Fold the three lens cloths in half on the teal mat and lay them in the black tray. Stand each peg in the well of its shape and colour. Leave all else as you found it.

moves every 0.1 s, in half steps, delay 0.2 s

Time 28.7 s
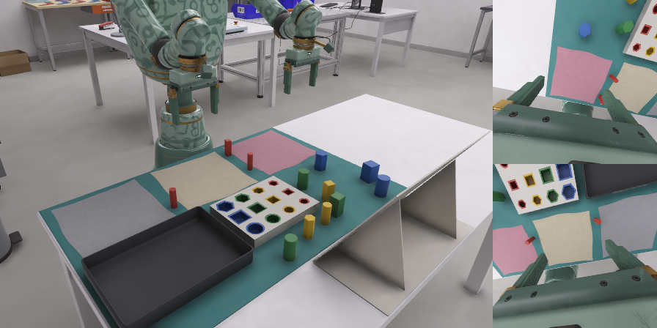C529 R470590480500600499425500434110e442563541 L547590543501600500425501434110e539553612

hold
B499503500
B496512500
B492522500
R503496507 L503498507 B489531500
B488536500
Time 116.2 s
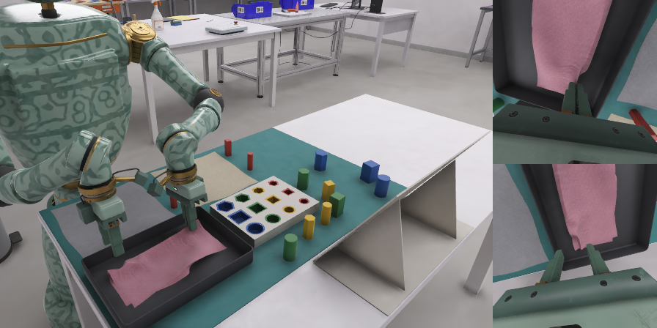C529 R433633403507599492566489425044e367610428 L470643433512598487435518574002e475592511

L492506508496500495500
L496504506497500497500
L497502503497500499500
L499500503499500498500
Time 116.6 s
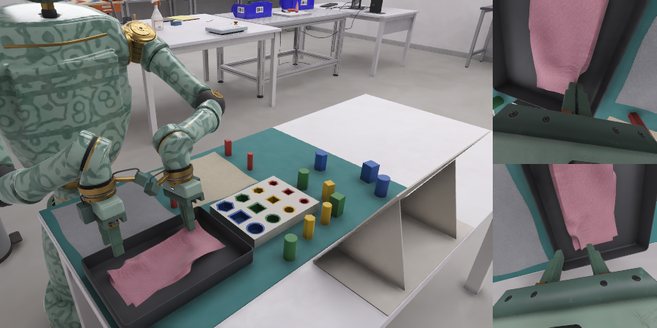C529 R433633403507599492566489425044e367610428 L469644434515597483436523573002e476594514

hold
hold
R501504502503500501500
R504510500504500505497
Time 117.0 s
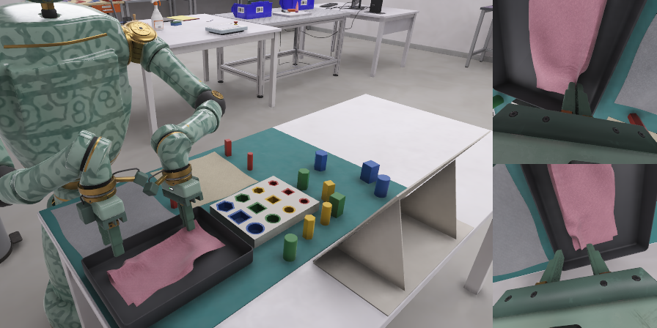C529 R433633403507599492566489425044e367610428 L469645435516597482436524573002e476594515

R508516499507500506500
R511522500508500508500
R509528500507500506500
R508530499506500504500
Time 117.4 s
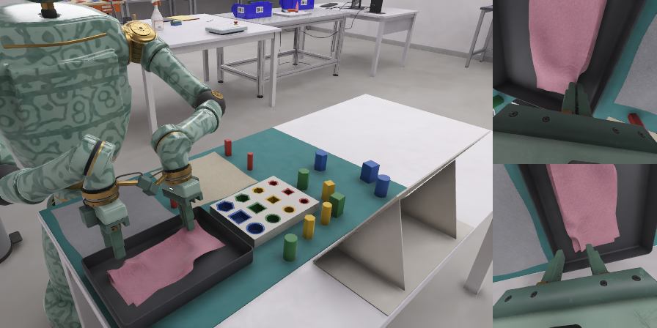C529 R434635403504600495566494425041e369609429 L469645435516597482436524573002e476594515

R504534500503500503500e508504514
R501534502e503508516
R498532501e499512518
R498528501
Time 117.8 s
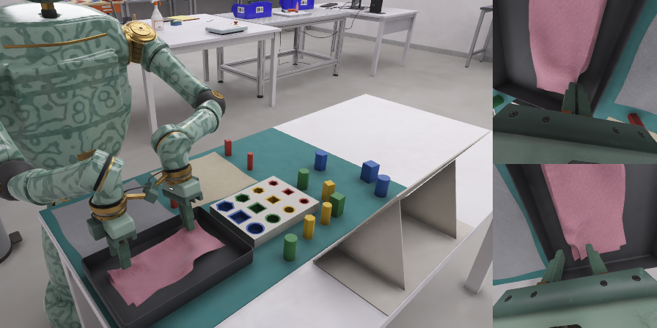C529 R436642403500600500566500425041e373609432 L469645435516597482436524573002e476594515

R501522502
R500514500
R498506501
hold
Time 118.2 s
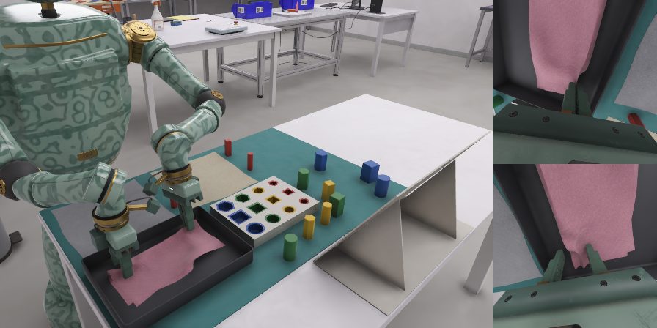C529 R436648403500600500566500425041e373611435 L469645435516597482436524573002e476594515

hold
R498506501500500500496
hold
R498506501503500501500
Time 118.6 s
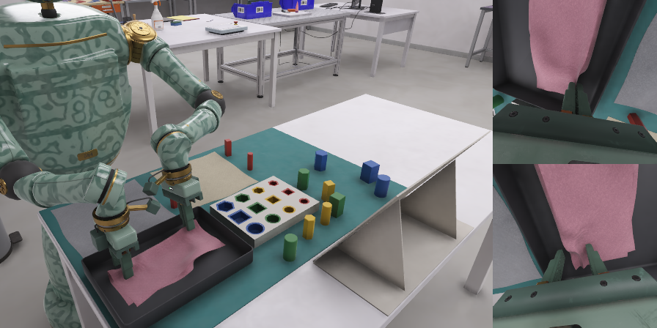C529 R436648403501600499566499425041e373611436 L469645435516597482436524573002e476594515

hold
R497506503503500501495
hold
R498506501501500502494
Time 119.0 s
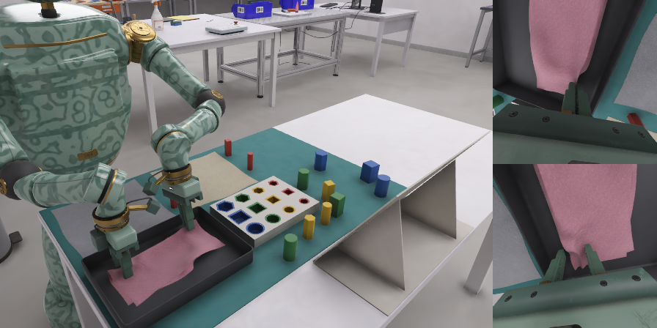C529 R436648403501600499566499425037e373611436 L469645435516597482436524573002e476594515

hold
R498506501503500501494
hold
R500506500503500501495
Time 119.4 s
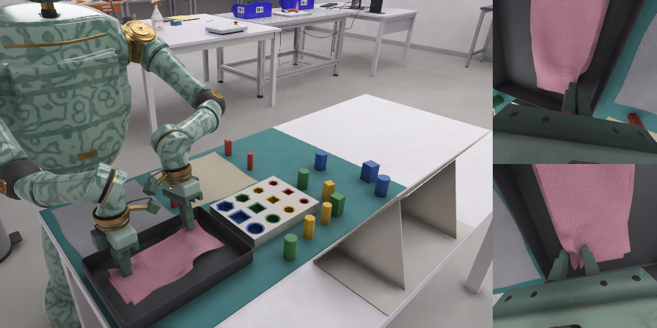C529 R436648403501600499566498425027e373611436 L469645435516597482436524573002e476594515

hold
R501506497500500500493
R501506497
R501506497501500502495
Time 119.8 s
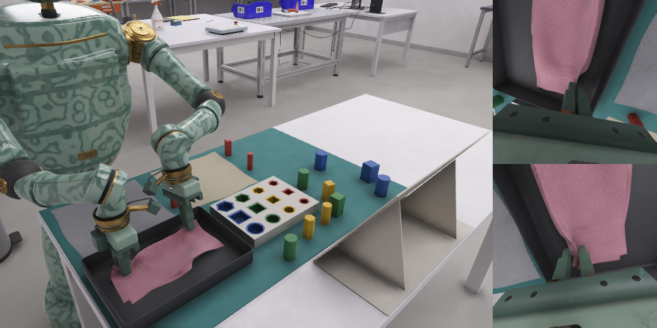C529 R436648402501600499566499425016e373611436 L469645435516597482436524573002e476594515

R503506497501500502495
R503506497
R501504497
R501504497
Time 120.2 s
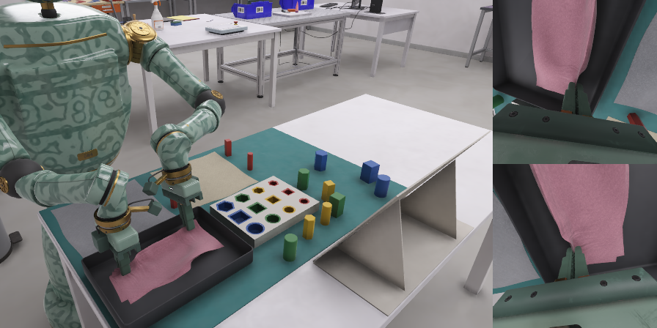C529 R437648402500600499566499425003e374610436 L469645435516597482436524573002e476594515

hold
hold
hold
R501494497499500498500 L505492496
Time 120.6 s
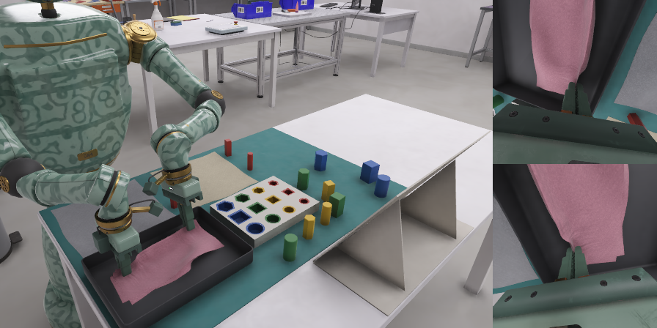C529 R437648401500600499566499425003e375609436 L469645435516597482436524573002e476594515

R502482495497500497500 L509484490
R506466489493500494500 L512472484
R509452485492500491500 L517462479
R513446481492500491500 L522456475497500499500
R517446475490500491500 L525456472497500497500
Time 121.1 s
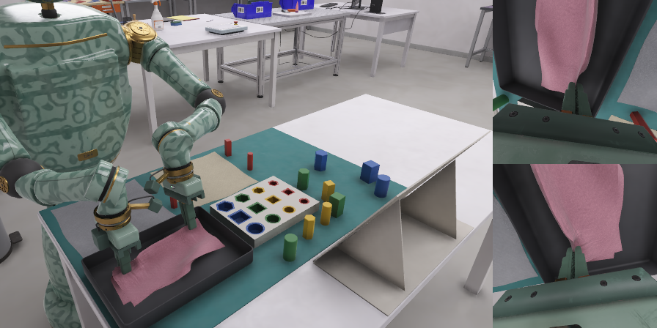C529 R438645400502600497566496425003e375609435 L470642433516597482436524573002e476592513

R520446471487500490500e508480483 L526454469496500495500
R522448471486500489500e510480487 L528452468493500494500
R525450467486500489500e514478492 L529452467492500492500
R525450467488500488500 L529454466492500492500
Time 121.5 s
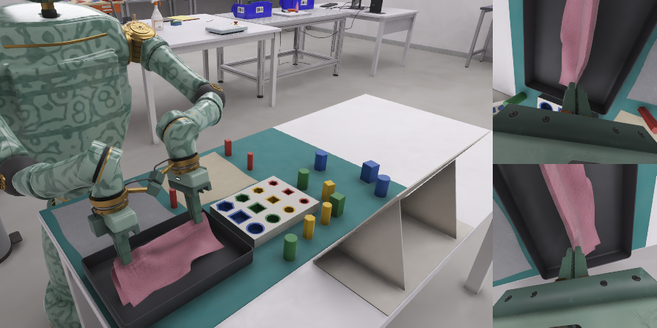C529 R442633395510599489565485426003e376605432 L476632427518596480436526572002e476587508

R525450467488500488500 L529456466492500492500
R527452466486500489500 L529456466490500493500
R529458466486500489500 L532458464490500493500
R531462462486500489500 L534464463490500491500
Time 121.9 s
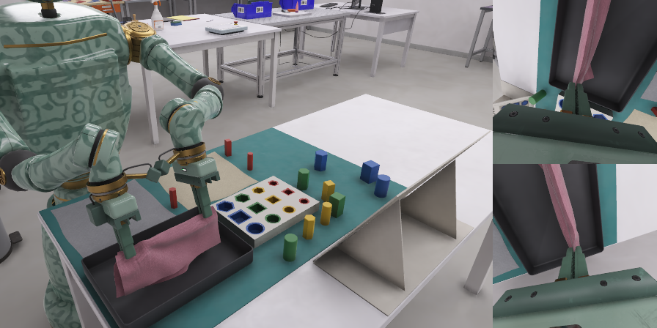C529 R447623388518596480563473427003e379601430 L482623419522594475438533571002e475581504

R534468459486500489500 L536468458489500490500
R537472455486500489500 L538474457489498490500
R539478454486500489500e516470497 L537478455489500490500
R537486455486500489500e513472494 L538484457489500490500
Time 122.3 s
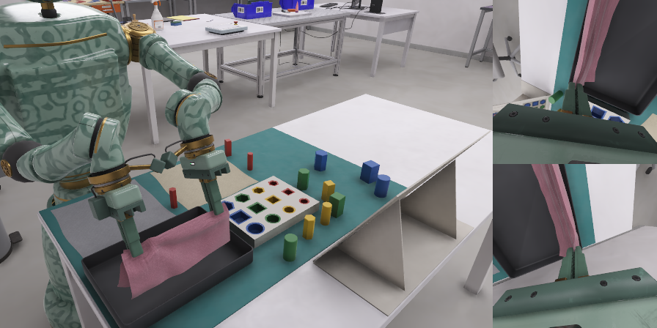C529 R454615379526592471561462431003e384595431 L490615411527591469440541568002e473576499

R533498461489500490500 L535496461490500491500
R529508467490500491500 L529508466490500493500
R521512478493500494500 L520512476493500494500
R511512486496500495500 L513510485
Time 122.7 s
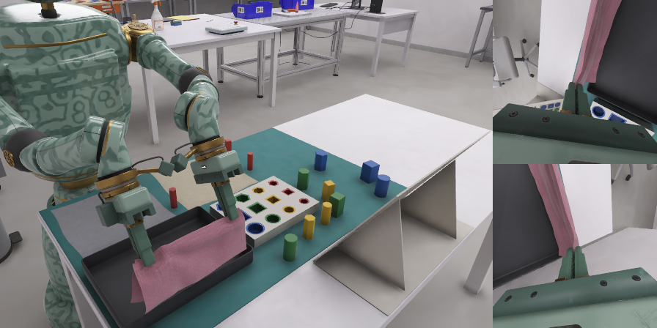C529 R462612370532587464558451434003e388588430 L498612402533587463442549565002e468572493

R507506495 L507506495
hold
hold
hold
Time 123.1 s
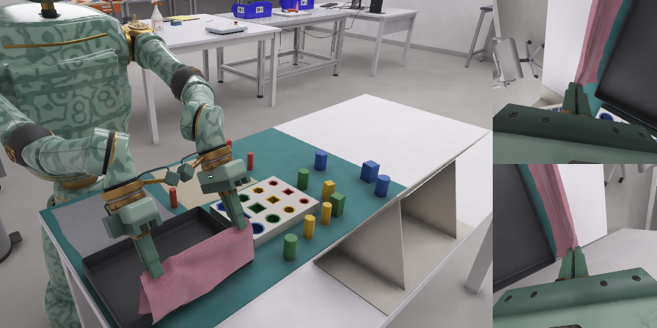C529 R465614366535585461556448436003e389585430 L501614398535585461444552564002e465570490

L500500500499500498500
hold
R498498501
L498498501
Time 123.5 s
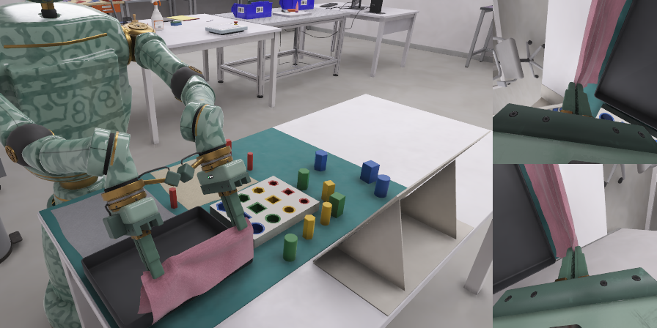C529 R465614366535585461556447436003e389585430 L501615398535585461444553564002e465571490

hold
hold
hold
hold
